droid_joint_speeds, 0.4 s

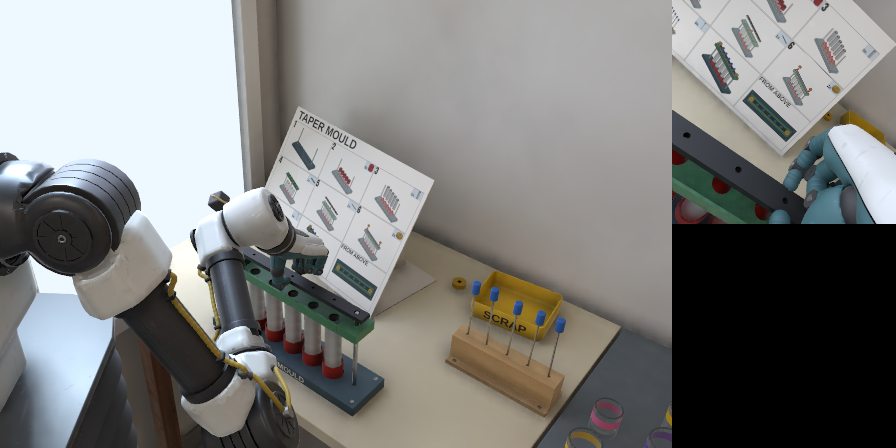R joints -11 29 128 2 -89 51, 367 -368 956, 1 3 -100, 79 -61 -1, 9, tips 18 30 107, 18 63 108, 6 45 63, -10 42 56, -22 42 51. Torso joints 431. Base. Camera -586 -458 1729, 83 2 -56, 3 -100 1

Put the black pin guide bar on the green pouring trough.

[-0.01, -0.03, -0.04, -0.01, 0.05, -0.03, 1.00, 0.000, 0.000, 0.000, 0.000, 0.000, 0.000, 0.000, 0.000, 0.000, 0.000, 0.000, 0.000, 0.000, 0.000, 0.000, 0.000, 0.000, 0.000, 0.000]
